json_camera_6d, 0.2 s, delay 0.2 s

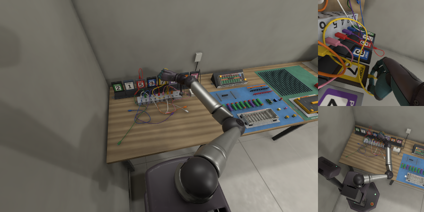R 26 -235 935, -30 -53 79, -95 12 -28, 1, tips 14 37 106, 18 59 110, 7 46 63, -10 43 55, -22 42 51. Base. Camera 759, 0 -61 -79
{"arm": {"position": [0.026, -0.235, 0.935], "rotation": [-0.058, 0.840, 0.539, -0.952, 0.115, -0.282], "gripper": 0.001, "thumb": [0.014, 0.037, 0.106], "index": [0.018, 0.059, 0.110], "middle": [0.007, 0.046, 0.063], "ring": [-0.010, 0.043, 0.055], "little": [-0.022, 0.042, 0.051]}, "base": [0.000, 0.000, 0.000]}

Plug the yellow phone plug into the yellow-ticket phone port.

{"arm": {"position": [0.027, -0.233, 0.939], "rotation": [-0.060, 0.838, 0.543, -0.955, 0.110, -0.276], "gripper": 0.000, "thumb": [0.020, 0.059, 0.091], "index": [0.023, 0.037, 0.093], "middle": [0.007, 0.046, 0.063], "ring": [-0.010, 0.043, 0.055], "little": [-0.022, 0.042, 0.051]}, "base": [0.000, 0.000, 0.000]}
